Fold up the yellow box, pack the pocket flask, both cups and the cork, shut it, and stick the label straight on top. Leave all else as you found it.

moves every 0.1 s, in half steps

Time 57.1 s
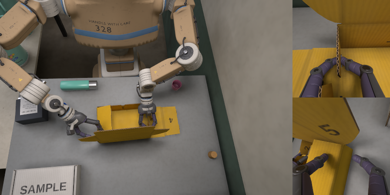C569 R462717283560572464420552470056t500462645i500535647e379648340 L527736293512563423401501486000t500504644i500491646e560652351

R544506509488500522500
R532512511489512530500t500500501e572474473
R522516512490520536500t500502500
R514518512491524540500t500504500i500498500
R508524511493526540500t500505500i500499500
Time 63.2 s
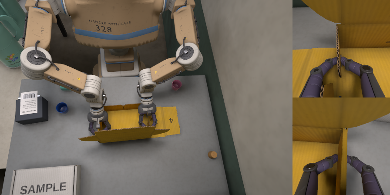C569 R466734286499583445401490487005t500487643i500509643e420647332 L527736293511563423401500486000t500504644i500491646e560652351

R507496505497502521500t500523487i500464475
R507496505500500500500t500522488i500464474
R513494504501500484500i500463473
R513492506503500471500e448492493
R507492505506500464500
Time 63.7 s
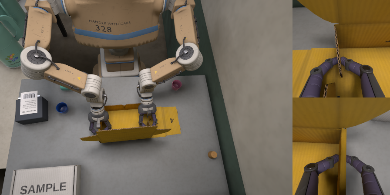C569 R467733286505584446401499488004t500489643i500509643e420646332 L527736293512563423401501485000t500504644i500491646e560652351

R499492504506498462500
R494494503505498459500
R494494503504500467500i500465476
R496494503503500481500
hold
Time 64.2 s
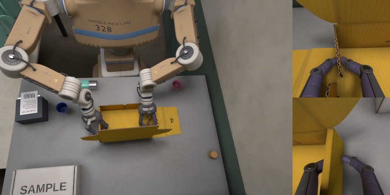C569 R466732286527582449404524488003t500486644i500506642e401648333 L527736293512563423401500485000t500504644i500491646e560652351

R502496502500500498500t500524485i500467477
hold
hold
R505502505490504512500t500520489i500473484
R509508507480506526500t500514493i500481490
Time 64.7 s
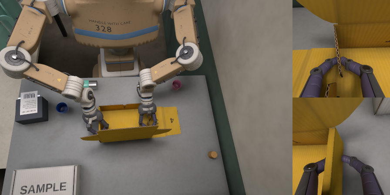C569 R466733286520580444402517489003t500487644i500506642e403648332 L527736293512563423401500485000t500504644i500491646e560652351

R512510508475508533500t500510495i500486493
R514510508475508533500t500507497i500489495
R511514506479504520500t500505498i500490496
R507520507483502507500t500502499i500490497
R505528507486502500500i500490497
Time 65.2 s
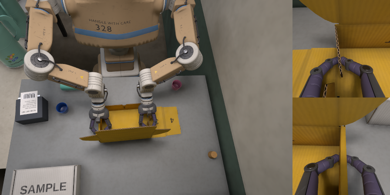C569 R467734286504572431400498492005t500488643i500510644e420651332 L527736293512563423401501485000t500504644i500491646e559652351

R505534507486500500500i500491497
R503534508486500500500t500501500i500491497
Rt500499500
Ri500489496
R496524503485496496500
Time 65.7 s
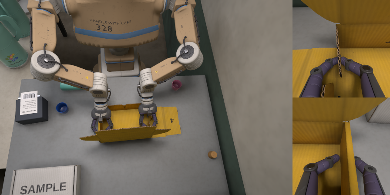C569 R469736287500572430400495495011t500488643i500516646e424654332 L528736293511563423401500485000t500504644i500491646e560652351

hold
R494516501t500502500i500482493
R494504501495492493500t500512495i500468484
R494490501501490492500t500521488i500456471
R494478501503488491500i500456470
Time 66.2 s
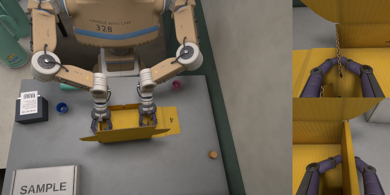C569 R468736286500572430400496495003t500496640i500515646e424654333 L527736293511563423401500486000t500504644i500491646e559652351

R499468504504486489500t500516491i500454468
R501472508i500453467
R501484508503488491500t500513492i500452465
Rt500513493i500451464
Rt500513492
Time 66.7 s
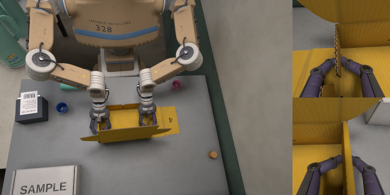C569 R468732286502574433400496493003t500497640i500516647e422650332 L527736293511563423401500486000t500504644i500491646e560652351

R503494506
hold
R503496506
R503506504499496496500
R503516504500500500500t500510494i500460475
R503514504t500504498i500485494
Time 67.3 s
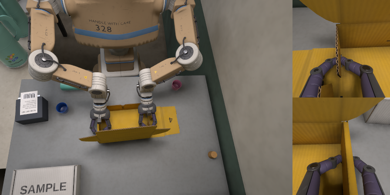C569 R467735286499574433400495495002t500496640i500515647e424651332 L527736293511563423401500486000t500504644i500491646e559652351

Rt500499500i500502500
Rt500498500i500504500
R503498504t500496500i500504499
Ri500502499
hold
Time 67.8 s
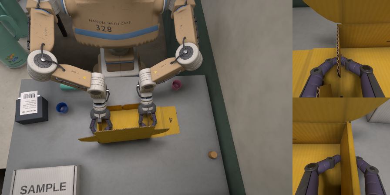C569 R468735286502574433400497493013t500492641i500521647e422652332 L527736293512563423401501485000t500504644i500491646e559652351

hold
R498496500
R491484497504494497500t500501500
R485472496505488493500i500499500
R489476498t500502500
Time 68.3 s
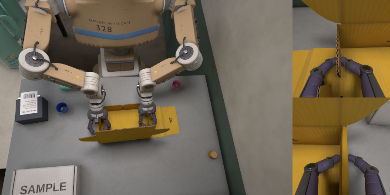C569 R466732286507575435401500488014t500490642i500521647e417649332 L527736293512563423401501485000t500504644i500491646e559652351

R494488499502496498500
hold
Rt500504498
hold
R498498502t500493504i500494500
R500504502498502500500t500492504
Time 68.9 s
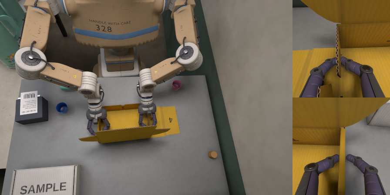C569 R466732286508575435401500487015t500487644i500518647e415648332 L527736293511563423401500486000t500504644i500491646e559652351

R502512502i500494500
R504514501496500501500t500497501i500494500
R503514504492500501500i500494499
R501516506492500499500t500501500i500498499
R501518506494500499500t500505498i500493497
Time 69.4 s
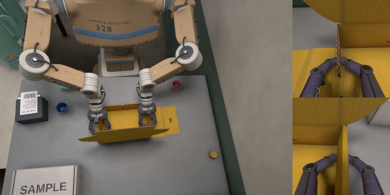C569 R466734285508573432401499488016t500482646i500514647e416651332 L527736293512563423401501485000t500504644i500491646e559652351

R501518506494500499500t500508497i500488495
Rt500508497i500486494
R501516504
Rt500506498
Rt500509497i500482492
Rt500519491i500468482
Rt500528483i500456468
